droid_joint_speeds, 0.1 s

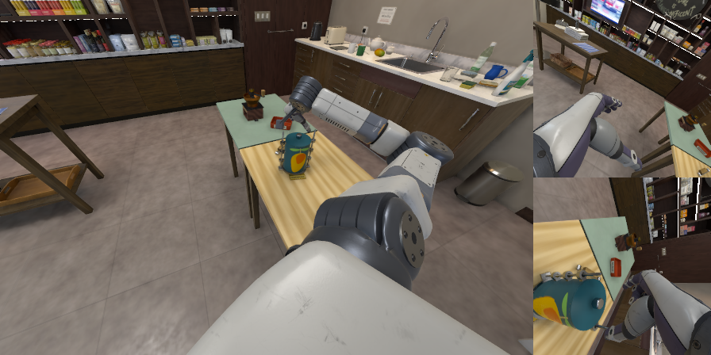R joints -45 74 59 112 40 -82 13, 402 -658 238, -17 -55 -81, 95 -32 2, 57, tips 15 -2 125, 15 96 126, 6 44 72, -10 41 62, -22 39 57. L joints 59 20 -12 105 56 -88 72, 607 93 426, 10 -86 -49, -99 -14 4, 96, tips 15 12 123, 21 -106 124, 4 -106 125, -13 -107 122, -28 -104 102. Torso joints 680. Base. Head -52 45. Camera 100 -63 594, 44 -55 -71, -78 -62 0

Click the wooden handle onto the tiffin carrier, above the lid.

[0.01, 0.01, 0.00, 0.01, 0.00, -0.02, 0.01, 0.41, 0.000, 0.000, 0.000, 0.000, 0.000, 0.000, 0.000, 0.000, 0.000, 0.000, -0.002, 0.012, -0.003, 0.004, 0.010, 0.00, 0.00, 0.00, 0.00, 0.00, 0.00, 0.00, 0.00, 0.000, 0.000, 0.000, 0.000, 0.000, 0.000, 0.000, 0.000, 0.000, 0.000, 0.000, 0.000, 0.000, 0.000, 0.000, 0.001, 0.000, 0.000, 0.00, 0.00, 0.00]
